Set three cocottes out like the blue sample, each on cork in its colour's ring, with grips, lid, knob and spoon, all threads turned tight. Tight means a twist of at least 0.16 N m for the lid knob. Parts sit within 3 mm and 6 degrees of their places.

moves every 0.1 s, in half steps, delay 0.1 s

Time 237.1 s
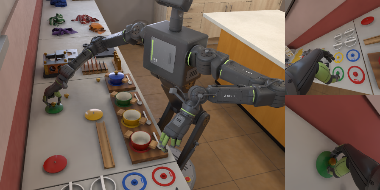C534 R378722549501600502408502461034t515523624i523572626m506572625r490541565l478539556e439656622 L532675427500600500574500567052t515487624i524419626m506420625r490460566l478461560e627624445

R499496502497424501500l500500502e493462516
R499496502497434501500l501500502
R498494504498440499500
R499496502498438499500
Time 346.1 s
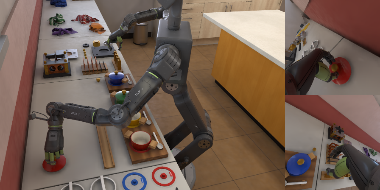C534 R461675648500600500401500511042t515518624i523575625m506576625r490540566l478539560e548623690 L407722448500600501495499600034t515478625i524429625m506429626r490460566l478461559e481668458

hold
Le496490494
Le493476486
Le488468482
Le488468484
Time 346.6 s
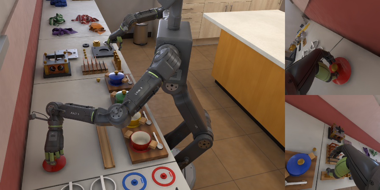C534 R461675648500600500401500511042t515518624i523575625m506576625r490540566l478539560e548623690 L407722448500600501495499600034t515478625i524429625m506429626r490460566l478461559e480664455

Le489470486
Le488468488
Le487468490
Le489468491
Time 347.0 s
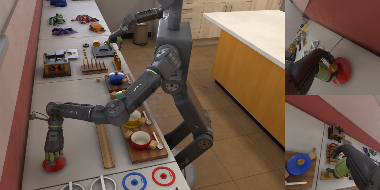C534 R461675648500600500401500511042t515518624i523575625m506576625r490540566l478539560e548623690 L407722448500600501495499600034t515478625i524429625m506429626r490460566l478461559e478657452

L502498501500500500500e487468494
Le488472497
L503498499
hold
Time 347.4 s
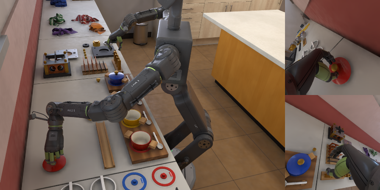C534 R461675648500600500401500511042t515518624i523575625m506576625r490540566l478539560e548623690 L407722448500600500495500600034t515478625i524429625m506429626r490460566l478461559e476652451

hold
L500498500t500493500i500508501m500510500
L497496503i500511501m500511500
L493494506t500499499i500508500m500506499
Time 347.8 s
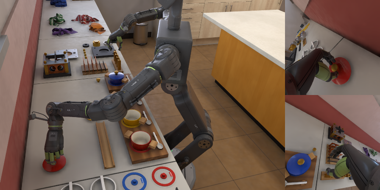C534 R461675648500600500401500511042t515518624i523575625m506576625r490540566l478539560e548623690 L406722448500600501495499600023t515474625i524435626m506437626r490460566l478461559e476652451

Lt500496499i499502499m500502499
Lt501488497i499504498m500505498r500500498l501500499
L500500500t502480495i499507498m500508497r500500497l501500497
L501502498500506500500t502478493i499509497m500510496r500500497
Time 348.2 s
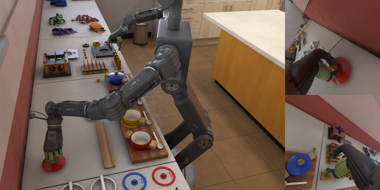C534 R461675648500600500401500511042t515518624i523575625m506576625r490540566l478539560e548623690 L405721448500600501495499600021t515473624i524437625m506438626r490460565l479461559e476652452

L503504499500520500500r500500497l501500497
L503506499500540500500i498510497r500500497
L503506497500566500500m499510496r500500497l500500498
L503504497502584501500r500500497l500500498
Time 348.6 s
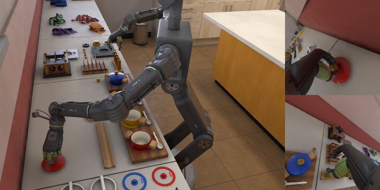C534 R461675649500600500401500511042t515518624i523575625m506576625r490540566l478539560e548623690 L405722448499600500525500597019t515472624i524437625m507438625r490460561l479461555e481650446

L505506498503592499500
L505506498501592498500r500499497l500499498
L505506498501592498500
L507506499501594498500
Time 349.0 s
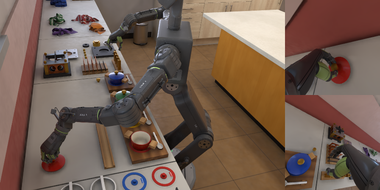C534 R461675648500600500401500511042t515518624i523575625m506576625r490540566l478539560e548623690 L405722448500600501581499559019t516472624i524437625m506438625r490459558l479460552e492645436

L510506498501592498500r499499499l500499499
L509508500503590499500
L505506498513572499500
L503504499526550496500t500480494r500499499l500499499
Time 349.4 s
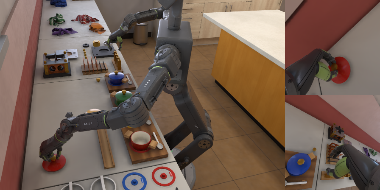C534 R461675648500600500401500511042t515518624i523575625m506576625r490540566l478539560e548623690 L406722448502600504600498501019t516471624i524437625m506438625r490458557l478459551e497641432

L505502509533548490500
L510502513521572492500
L512506507501604503500
L510508498489628515500
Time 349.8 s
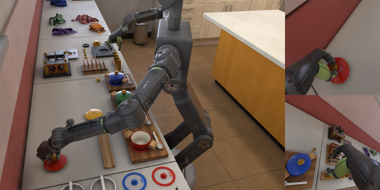C534 R461675648500600500401500511042t515518624i523575625m506576625r490540566l478539560e548623690 L406722449510599512587497451019t515472624i524437625m506439625r490458556l478458551e491648437

L506508492482618525500
L503508493488570521500
hold
hold
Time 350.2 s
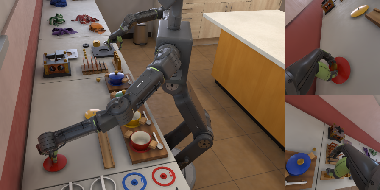C534 R461675649500600500401500511042t515518624i523575625m506576625r490540566l478539560e548623690 L406722448500600500550500413019t516472624i524437625m506438625r490458556l478458551e483651445

L502500496500500500500t498481494m500509497r500499500
L502502496t499491498i499505499m500504499
L503504497499500497500t501500500i500499500m500500499r500501500
Lt501502500i500498500m500498500r500501500
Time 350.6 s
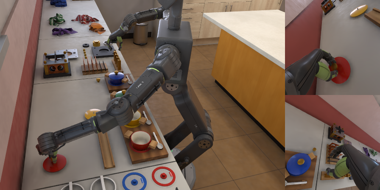C534 R461675648500600500401500511042t515518624i523575625m506576625r490540566l478539560e548623690 L406722448500600500549500413021t516472624i524436626m506437625r490457556l478458551e483651445

L503504497498496499500t500504500i500496500m500496500
L503504497498468499500t500507500i500493500m500492500r500501502l500501502
L503498499500438500500t499504500m500492500r500501503l500501503
L504494502501428503500i500497500m500496500r500501507l501502506e560472448
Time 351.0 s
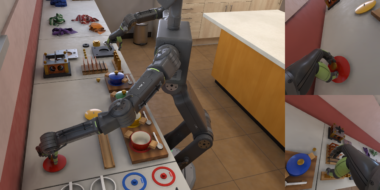C534 R460675648500600500401500511042t515518624i523575625m506576625r490540566l478539560e548623690 L406723447502600499568498427034t516478624i524429626m506429625r490459558l478459552e489650439

L504496502499434502500r500501506l501501503
L502496501500440500500
L501498503500442500500r500500502l500500502
L501498503502446501500r500500502
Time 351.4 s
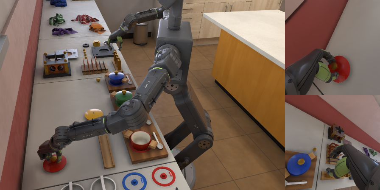C534 R461675648500600500401500511042t515518624i523575625m506576625r490540566l478539560e548623690 L407723447502600499594498466035t515478624i524428626m506428625r490460564l478460556e496644433

L501496503501450503500r500500502
L502496501500450500500l500500502
L502496501500448500500e504510500
L500496500500440500500e509530504
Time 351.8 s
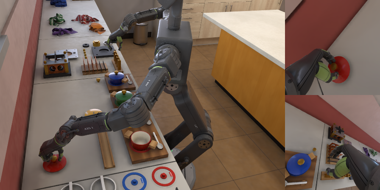C534 R461675648500600500401500511042t515518624i523575625m506576625r490540566l478539560e548623690 L407722448502600500600498498035t515478624i524428626m506428625r490460566l478460559e498641432

L500498500499432502500l501501501
L499496497499422502500i500501500
L499496497499410502500
L500496500497404501500
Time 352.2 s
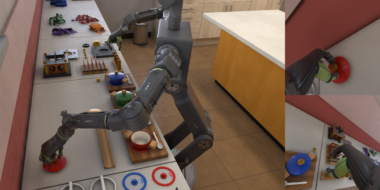C534 R461675648500600500401500511042t515518624i523575625m506576625r490540566l478539560e548623690 L406722447501600501587499549035t515478624i524429626m506428625r490460566l479461560e497647434

L502496501498402499500
L502496501500402500500
L503498499500400500500
L503498499498416499500
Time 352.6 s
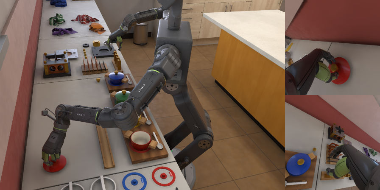C534 R461675648500600500401500511042t515518624i523575625m506576625r490540566l478539560e548623690 L406722447499600501522499598034t515478624i524429626m506428625r490460566l479461560e484657447

L502498501498446499500e459506543
L502498501500472500500
hold
L504498502501498498500
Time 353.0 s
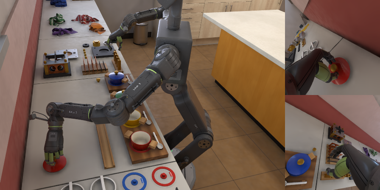C534 R461675648500600500401500511042t515518624i523575625m506576625r490540566l478539560e548623690 L406722448499600501496499600034t515478624i524429626m506428625r490460566l479461560e479658452

hold
hold
L500498500t500489500i500507500m500511500
L499496502t500488500m500512500
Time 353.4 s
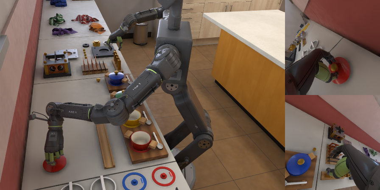C534 R461675648500600500401500511042t515518624i523575625m506576625r490540566l478539560e548623690 L407722448500600501495499600034t515478624i524429626m506429625r490460566l479461560e479658453

L498494504t500493500i500507500m500506500
Lt500498499i499503499m500502499
L500498500t501490497i499505498m500507497r500500499l500500498
L503502499t501483494i499508497m500510495r500500497l500500497
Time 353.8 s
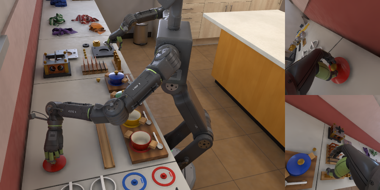C534 R461675648500600500401500511042t515518624i523575625m506576625r490540566l478539560e548623690 L406722448500600501496499600021t515472625i524436625m506435626r490460566l479461559e478658453

L503502499499506502500t501485495i499506498m500508496l501500497
L503504499500522500500t501486496r500500497l501499497
L503506499500544500500r500500497
L501506498500568500500t501484495m499508497r500500497l500500498
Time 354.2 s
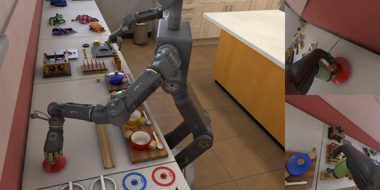C534 R461675649500600500401500511042t515518624i523575625m506576625r490540566l478539560e548623690 L406722448500600500513500599020t516472624i524437625m507436625r490460562l479460555e482658450

L501506498501586498500t501481494i499507498m499509497r500500497l500500498
L503506497501592498500t501480494i499508498m499510497l500500498
L503506497503592499500r500499497l500499498
L503506497503592499500l500499498
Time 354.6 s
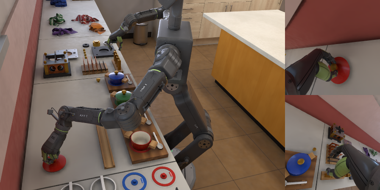C534 R461675649500600500401500511042t515518624i523575625m506576625r490540566l478539560e548623690 L406722448501600501571499571019t516472624i524437625m505437625r491460558l479460553e493652438

L505506498500592500500
L505506498500592500500t500480494r499499499l500499499
L505506498503590499500
L504506500513576499500
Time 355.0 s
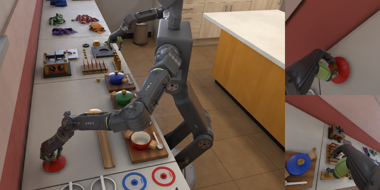C534 R461675648500600500401500511042t515518624i523575625m506576625r490540566l478539560e548623690 L406722448501600501599499510019t516471624i524437625m505437625r490459557l478459551e499646432

L503504503524560495500r500498499
L502502505520562494500
L505504504508584497500
L507508499495610507500
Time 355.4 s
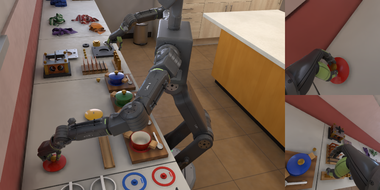C534 R461675648500600500401500511042t515518624i523575625m506576625r490540566l478539560e548623690 L406722448506599510595497468019t516471624i524437625m505437625r490457556l478458551e497648434

L505508493486626516500
L505508493489596515500
L503508497497542507500t498481494
hold
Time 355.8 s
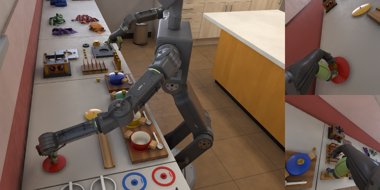C534 R461675649500600500401500511042t515518624i523575625m506576625r490540566l478539560e548623690 L406722448500600500550500414019t517471624i524437625m505437625r490457556l478458551e484653445

hold
L502500496t498483495i499507498m500508497
L503502497t499492498i499503499m500504499
Lt501500500i500499500m500500499
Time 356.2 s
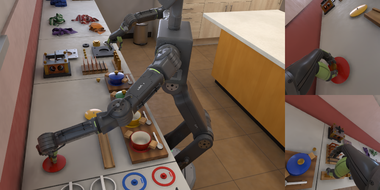C534 R461675649500600500401500511042t515518624i523575625m506576625r490540566l478539560e548623690 L406722448500600500549500413019t516471624i524437625m505436625r490457556l478458551e483653446

L503502499498496499500t501503500i500497500m500498500
L503502497498468499500t500504500i500496500m500496500
L503500497498438499500t499506500i500493500m500493500r500501502l500501502
L504496500500428500500t499504500m501494500r500502506l500501503
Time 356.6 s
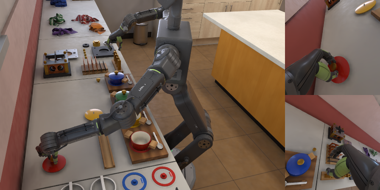C534 R460675648500600500401500511042t515518624i523575625m506576625r490540566l478539560e548623690 L406723447501600499568498427029t516476624i524431625m505432625r490457556l478459552e490653440

L504496502502432501500m501497500r500501505l501503504
L501496503501438503500r500501503l501501505
L501496503499440502500r500500502
L501498503500442500500i500501500r500500502l500500503
